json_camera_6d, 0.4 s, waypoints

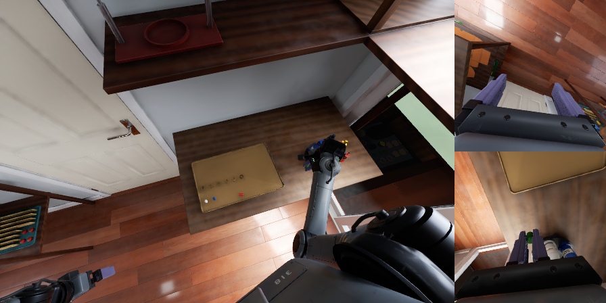R 399 77 818, -1 41 91, -23 -89 40, 14. L -447 438 559, 0 41 91, -85 47 -22, 94. Base. Head -31 66. Camera 942, 0 -41 -91
{"right": {"position": [0.399, 0.077, 0.818], "rotation": [-0.972, 0.210, -0.102, -0.233, -0.886, 0.401], "gripper": 0.014}, "left": {"position": [-0.447, 0.438, 0.559], "rotation": [0.521, 0.777, -0.353, -0.854, 0.474, -0.215], "gripper": 0.094}, "base": [0.000, 0.000, 0.000], "head": [-0.548, 1.144]}

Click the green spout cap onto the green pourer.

{"right": {"position": [0.493, 0.041, 0.801], "rotation": [-0.999, 0.033, -0.019, -0.038, -0.910, 0.412], "gripper": 0.000}, "left": {"position": [-0.447, 0.438, 0.559], "rotation": [0.521, 0.777, -0.353, -0.854, 0.474, -0.216], "gripper": 0.094}, "base": [0.000, 0.000, 0.000], "head": [-0.546, 1.144]}
